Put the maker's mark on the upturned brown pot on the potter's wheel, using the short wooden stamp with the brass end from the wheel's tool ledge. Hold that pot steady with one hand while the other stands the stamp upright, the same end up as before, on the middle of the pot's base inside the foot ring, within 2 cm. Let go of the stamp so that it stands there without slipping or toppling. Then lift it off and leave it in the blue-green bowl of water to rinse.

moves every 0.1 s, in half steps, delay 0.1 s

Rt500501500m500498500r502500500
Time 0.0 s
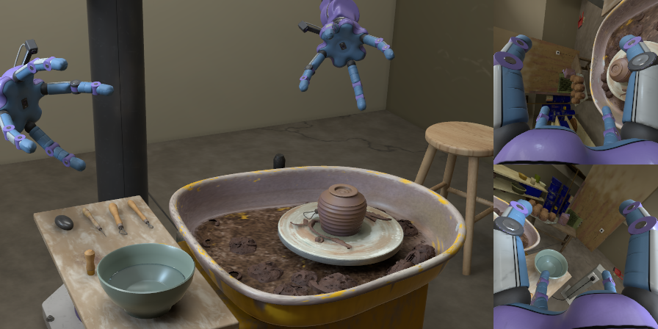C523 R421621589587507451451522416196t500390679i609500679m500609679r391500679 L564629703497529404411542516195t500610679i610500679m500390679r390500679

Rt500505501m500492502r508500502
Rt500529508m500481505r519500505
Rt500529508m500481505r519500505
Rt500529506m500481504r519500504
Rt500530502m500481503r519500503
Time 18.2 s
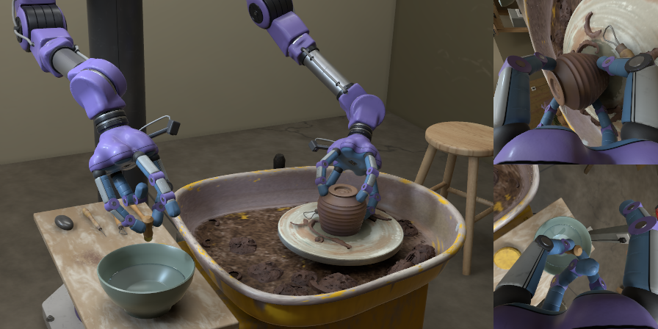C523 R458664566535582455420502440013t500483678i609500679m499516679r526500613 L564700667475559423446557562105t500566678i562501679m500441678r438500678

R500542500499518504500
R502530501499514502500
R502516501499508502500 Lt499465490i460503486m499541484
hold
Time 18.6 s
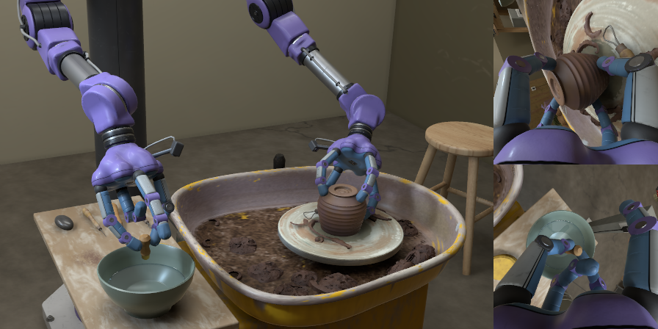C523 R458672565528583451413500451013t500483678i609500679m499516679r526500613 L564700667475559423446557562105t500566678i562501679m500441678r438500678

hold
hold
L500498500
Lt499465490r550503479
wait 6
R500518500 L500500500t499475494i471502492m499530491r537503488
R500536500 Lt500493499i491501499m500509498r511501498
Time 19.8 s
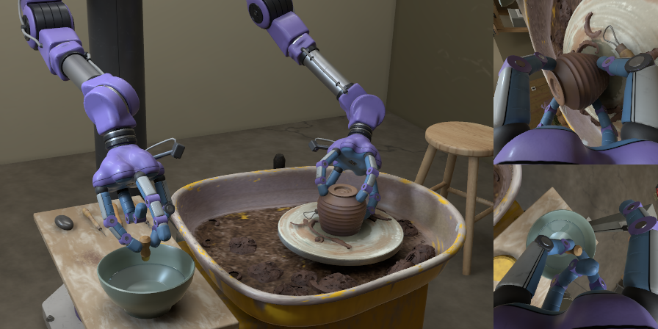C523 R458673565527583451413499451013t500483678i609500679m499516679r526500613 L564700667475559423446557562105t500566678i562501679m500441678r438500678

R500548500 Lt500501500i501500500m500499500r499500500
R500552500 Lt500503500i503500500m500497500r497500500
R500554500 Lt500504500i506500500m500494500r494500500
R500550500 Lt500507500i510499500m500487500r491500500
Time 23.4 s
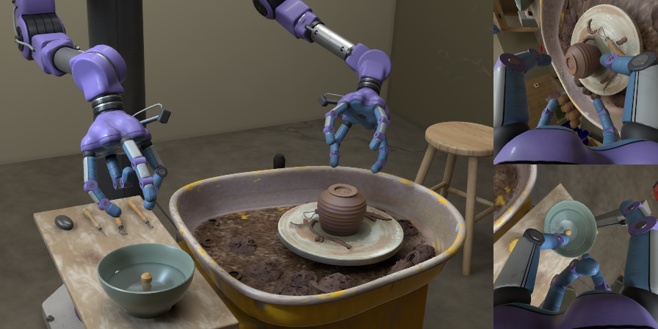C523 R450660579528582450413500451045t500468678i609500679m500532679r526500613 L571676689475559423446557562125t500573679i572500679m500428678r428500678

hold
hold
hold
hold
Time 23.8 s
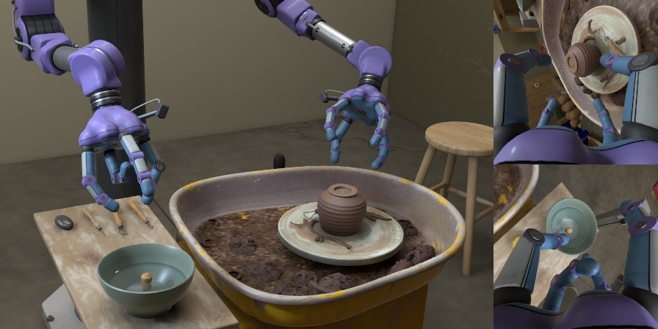C523 R449659580527583451413500451045t500468678i609500679m500532679r526500613 L571675691475559423446557562125t500573679i572500679m500428678r428500678

hold
hold
hold
hold
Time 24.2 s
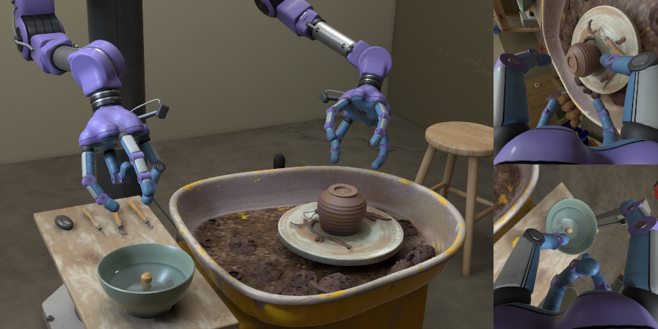C523 R449659580527583451413499451045t500468678i609500679m500532679r526500613 L571675691475559423446557562125t500573679i572500679m500428678r428500678

hold
hold
hold
hold
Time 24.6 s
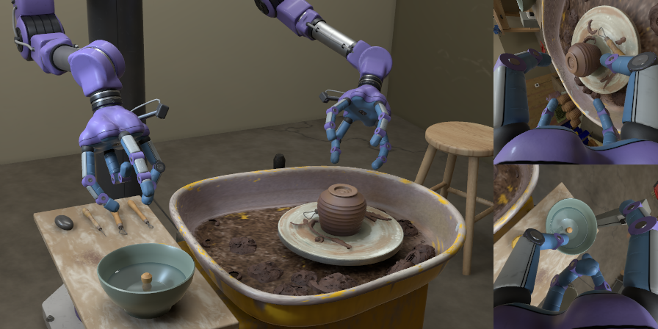C523 R449659580527583451413499451045t500468678i609500679m500532679r526500613 L571675690475559423446557562125t500573679i572500679m500428678r428500678

done
